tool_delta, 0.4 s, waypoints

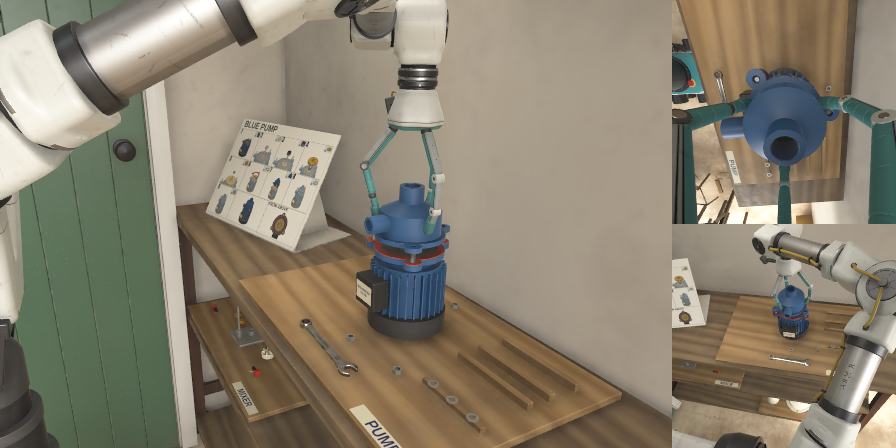R 122 258 818, 0 100 0, 99 0 -14, 93, tips 0 -52 199, 47 27 199, -45 27 200. Camera 460, 0 31 95, 100 -1 0

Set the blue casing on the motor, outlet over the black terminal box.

R499500517500500500486t500505500i492496500m507496500
